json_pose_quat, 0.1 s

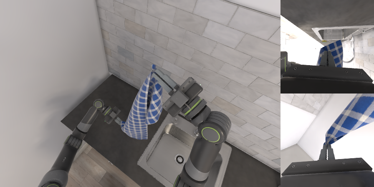R 590 77 947, 20 97 14, -63 24 -74, 3. L 579 230 354, 0 -92 -38, 99 -4 12, 2. Camera 313 -25 1267, 49 28 -83, 56 -83 6
{"right": {"position": [0.590, 0.077, 0.947], "rotation": [0.731, -0.584, 0.294, 0.196], "gripper": 0.003}, "left": {"position": [0.579, 0.230, 0.354], "rotation": [0.419, 0.623, 0.549, -0.366], "gripper": 0.002}}

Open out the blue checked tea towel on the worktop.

{"right": {"position": [0.595, 0.063, 0.937], "rotation": [0.729, -0.587, 0.302, 0.182], "gripper": 0.006}, "left": {"position": [0.594, 0.260, 0.367], "rotation": [0.439, 0.623, 0.563, -0.321], "gripper": 0.000}}
